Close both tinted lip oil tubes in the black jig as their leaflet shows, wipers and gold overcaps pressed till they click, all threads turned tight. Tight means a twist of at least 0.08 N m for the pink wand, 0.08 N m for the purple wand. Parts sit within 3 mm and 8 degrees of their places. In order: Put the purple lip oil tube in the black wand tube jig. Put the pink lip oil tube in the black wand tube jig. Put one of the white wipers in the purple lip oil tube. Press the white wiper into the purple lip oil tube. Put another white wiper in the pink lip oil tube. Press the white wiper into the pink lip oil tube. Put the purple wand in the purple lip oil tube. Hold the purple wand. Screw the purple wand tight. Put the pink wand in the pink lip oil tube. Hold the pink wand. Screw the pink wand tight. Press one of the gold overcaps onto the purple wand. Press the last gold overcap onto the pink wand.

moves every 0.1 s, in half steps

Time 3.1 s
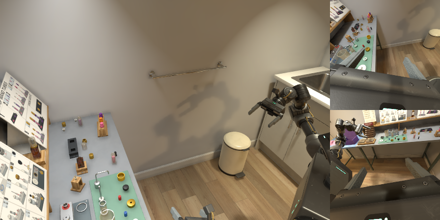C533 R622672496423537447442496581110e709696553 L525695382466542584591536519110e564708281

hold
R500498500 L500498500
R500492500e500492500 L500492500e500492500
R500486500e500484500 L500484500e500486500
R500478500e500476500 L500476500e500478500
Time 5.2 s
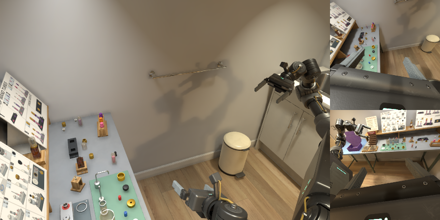C533 R622637496423537447442496581110e708660553 L525659382466542584591536519110e565672281

R500460500e500462500 L500462500e500460500
R500464500e500462500 L498462499e500462500
R500460500e500460500 L500458500e500458500
R500458500e500458500 L500460500e500460500
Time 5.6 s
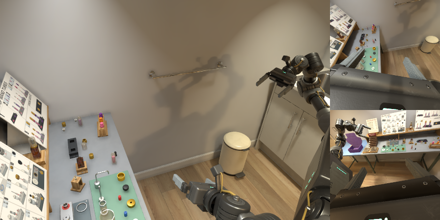C533 R622629496423537447442496581110e708653553 L525652382466542584591536519110e565664281

R500454500e500456500 L500454500e500456500
R500464500e500464500 L500464500e500464500
R500466500e500466500 L500464500e500466500
R500466500e500464500 L500466500e500466500
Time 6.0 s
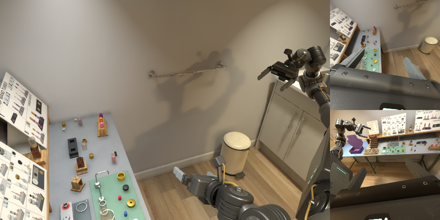C533 R622621496423537447442496581110e708645553 L525644382466542584591536519110e565656281

R500456500e500456500 L500456500e500458500
R501460498e500460500 L500460500e500460500
R501462498e500462500 L501460498e500462500
R500462500e500462500 L502462501e500462500
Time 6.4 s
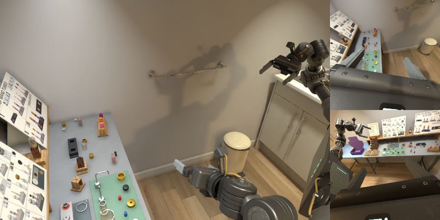C533 R622613495423537447442496581110e708637553 L525636382466542584591536519110e565648281

R500460500e500460500 L502460501e500460500
R500458500e500458500 L500460500e500458500
R500454500e500454500 L500454500e500456500
R500456500e500456500 L500456500e500458500
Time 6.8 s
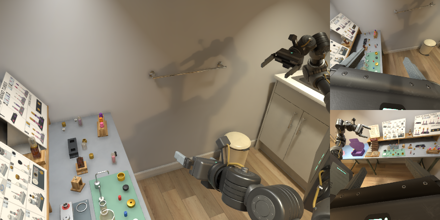C533 R622604495423537447442496581110e708628553 L525627382466542584591536519110e565639281

R502460501e500462500 L500460500e500460500
R502462501e500462500 L500462500e500462500
R500458500e500458500 L500458500e500458500
R500456500e500456500 L500456500e500456500
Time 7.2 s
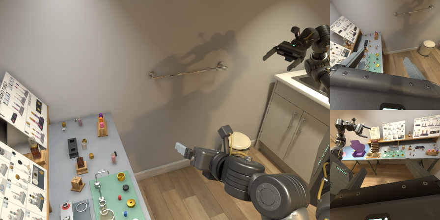C533 R622597496423537447442496581110e708620553 L525620382466542584591536519110e565631281

R500458500e502458501 L501458498e500458500
R500458500e503458500 L501458498e499458502
R500462500e503460500 L500460500e499462502
R500466500e504464501 L500466500e499468502
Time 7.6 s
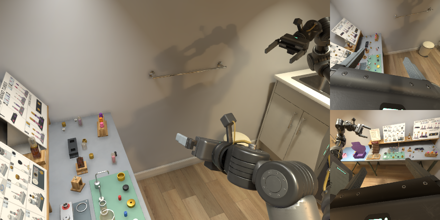C533 R622588496423537447442496581110e708612553 L525611382466542584591536519110e565623281

R500472500e504470501 L500474500e499474502
R501480498e503480500 L500482500e499482504
Re500490500 L500490500e498490499
hold
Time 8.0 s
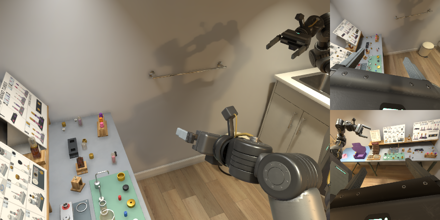C533 R622584495423537447442496581110e709607553 L525607382466542584591536519110e564619281

hold
hold
R500498500 B502500500
B509500500
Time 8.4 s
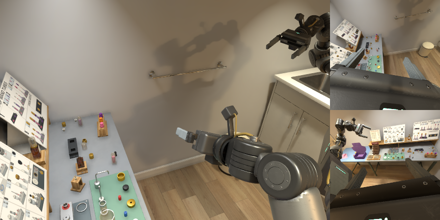C533 R622584495423537447442496581110e709607554 L525607382466542584591536519110e564619281

B519500500
B529500500
B539500500
B547500501
